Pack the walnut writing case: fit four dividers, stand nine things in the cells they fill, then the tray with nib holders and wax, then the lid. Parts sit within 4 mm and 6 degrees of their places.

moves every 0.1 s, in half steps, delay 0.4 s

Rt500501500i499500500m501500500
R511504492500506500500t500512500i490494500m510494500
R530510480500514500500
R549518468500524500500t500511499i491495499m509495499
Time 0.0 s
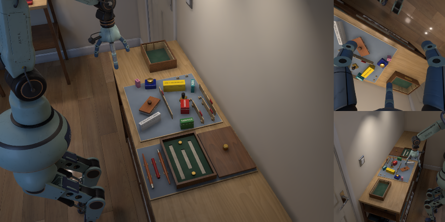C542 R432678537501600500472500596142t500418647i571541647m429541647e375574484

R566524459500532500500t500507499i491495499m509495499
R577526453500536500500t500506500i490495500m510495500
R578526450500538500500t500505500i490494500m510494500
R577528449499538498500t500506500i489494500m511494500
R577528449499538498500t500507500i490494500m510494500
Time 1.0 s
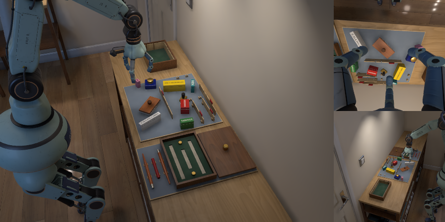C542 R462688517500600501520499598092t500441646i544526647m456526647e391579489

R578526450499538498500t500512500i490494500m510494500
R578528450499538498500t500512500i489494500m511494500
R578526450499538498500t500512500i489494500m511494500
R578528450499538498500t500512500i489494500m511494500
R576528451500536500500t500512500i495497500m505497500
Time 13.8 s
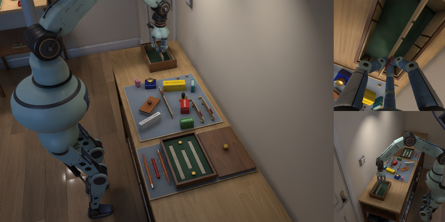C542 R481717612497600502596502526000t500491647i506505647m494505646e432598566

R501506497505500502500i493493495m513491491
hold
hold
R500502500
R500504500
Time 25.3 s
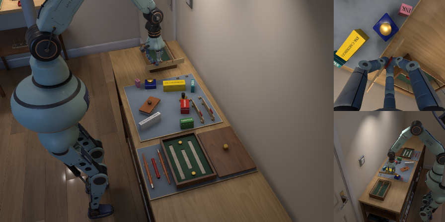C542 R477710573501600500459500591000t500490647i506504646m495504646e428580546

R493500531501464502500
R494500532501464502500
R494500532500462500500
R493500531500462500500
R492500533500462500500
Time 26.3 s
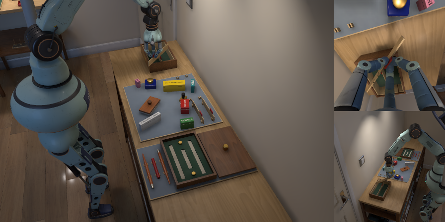C542 R473710590500600500409500542000t500490647i506504646m495504646e426583555

R494500532501462502500
R493500531500462500500
R493500531500464500500
R492504529500466500500
R494514523500472500500
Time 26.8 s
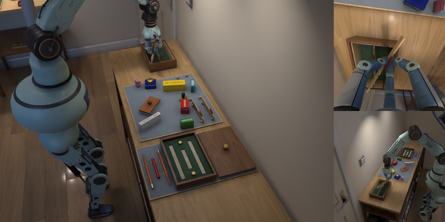C542 R471710599500600500400500508000t500490647i506504646m495504646e425585559

R498520517500480500500
R498514510502490499500
hold
hold
hold
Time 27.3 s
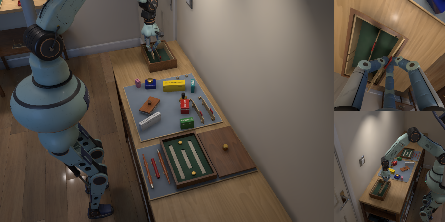C542 R469712607500600499404500473000t500490647i506504646m495504646e424589565

R499506498509500500500
R501512497516502501500
R501512497513502500500
R502510499
R501506502
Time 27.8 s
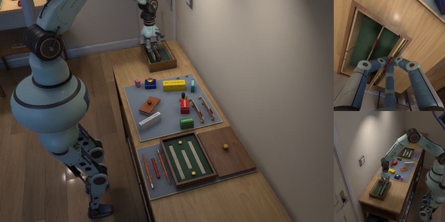C542 R469713608501600500404501471000t500490647i506504646m495504646e424589565

R501504502
R500502500497500499500
R500500500494500497500
R498504501
R498508501
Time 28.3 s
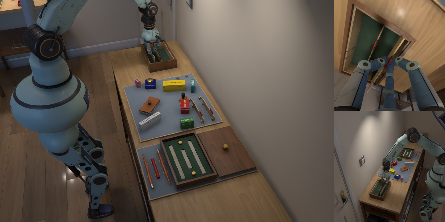C542 R469716608501600508404503471000t500490647i506504646m495504646e426589563

R500506500497500499500
R501502502496500500500
R500500500496500500500
R500500500
R500502500
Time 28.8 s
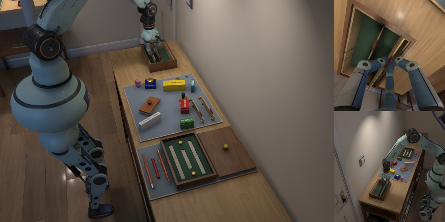C542 R469717608502600505404504471000t500490647i506504646m495504646e425590565

R500506500
R500506500
hold
hold
hold
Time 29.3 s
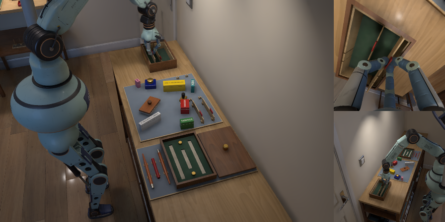C542 R469718608503600503404503471000t500490647i506504646m495504646e425590565

R499504498499500498500
R497510499500500496500
R497514499
R500516500
R500520500499500498500
R500522500
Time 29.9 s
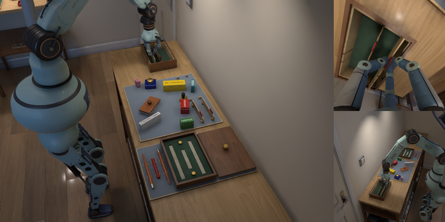C542 R469719608504600503404504471000t500490647i506504646m495504646e425591566

R500520500
R500520500
hold
R500504500
hold
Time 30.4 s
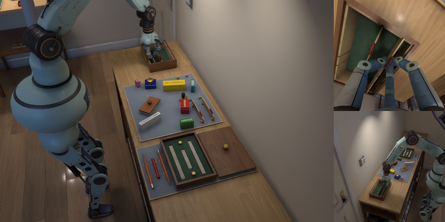C542 R469724609505600503404506471000t500490647i506504646m495504646e427594568

hold
Rt500508496i491494495m509494494
Rt500503499i497498499m503498499
Rt500499500i501501500m499501500
Rt500497500i503501500m497501500
Rt500495499i504502499m496502499
Rt500495499i504502500m494502500
Rt500497499i504502500
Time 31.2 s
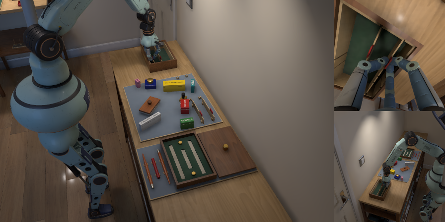C542 R469726608505600503404506471002t500490647i507505647m494505647e427595568

Rt500499500
Rt500501500i503501501
R500494500
R500486500m499500500
R500476500
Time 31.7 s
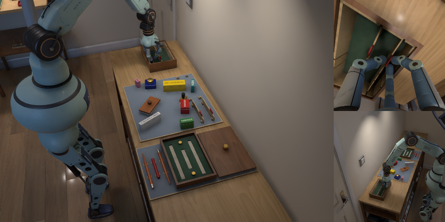C542 R469726608505600503404506471013t500484646i511507646m488507647e427595568

R499470498
R499480498
Ri499500500
hold
hold
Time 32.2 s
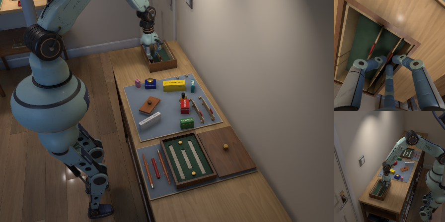C542 R469721608505600503404506471015t500485646i514508647m487507647e426592567

R506488490500508500500t500496501i503501500m497502500
R514480479500516500500t500496500
R521484467501526502500t500497500
R528492458501534502500
R531498455501536502500
R529500456501536502500
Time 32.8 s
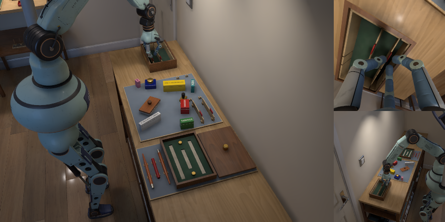C542 R470718606505600502403506477019t500482647i515508647m485509647e426590565

R528500454501538502500
R530500453500538500500
R531500455500538500500
R530500457501536502500
R531500455501536502500
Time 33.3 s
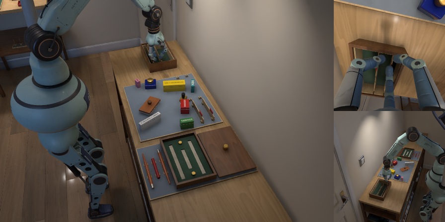C542 R477717595504600502400504507021t500481646i516509647m484509647e429589559

R531500455500536500500
R531500455500538500500
R529502456501538502500
R529502456501538502500
R531500455500536500500
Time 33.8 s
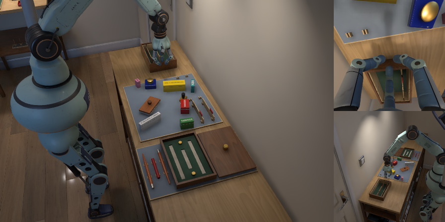C542 R486717582504600502410503544021t500481646i516509647m484509647e434589551

R531500455500536500500
R529500456500538500500
R529500456500536500500
R531498455501536502500
R531500455501538502500
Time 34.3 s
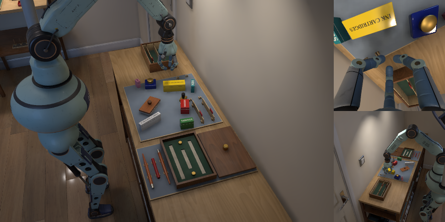C542 R494717570504600502429501571021t500481646i516509647m484509647e437590546

R531500455500538500500
R529500456500536500500
R529500456500536500500
R531500455500538500500
R531500455501538502500
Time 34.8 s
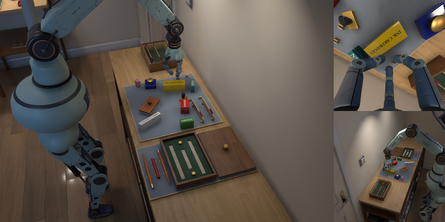C542 R503717557503600501462500592021t500481646i516509647m484509647e442592538

R531500455501536502500
R529502456498536501500
R531500455500538500500
R529500456500538500500
R529500456500536500500
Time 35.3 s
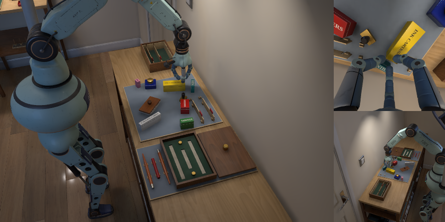C542 R511717544502600501496499600021t500481646i516509647m484509647e446595531

R531500455500536500500
R531500455500538500500
R531500455500538500500
R530500457500536500500
R529500456498536501500
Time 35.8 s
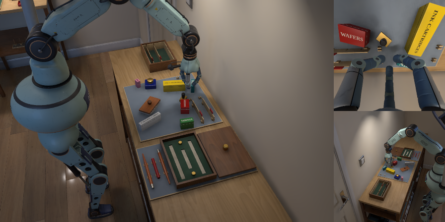C542 R519717532502600501531499595021t500481646i516509647m484509647e450600525

R531500455498536501500
R531500455500536500500
R531500455500538500500
R531500455500538500500
R531500455500538500500
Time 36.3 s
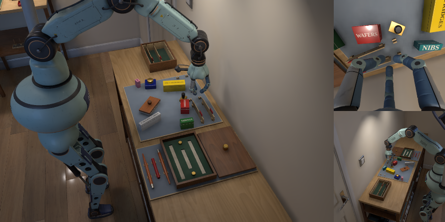C542 R527717519501600500563499578021t500481646i516509647m484509647e454606519

R529502456500536500500
R529502456500536500500
R530504457500536500500
R524514467500528500500
R517522476497518499500
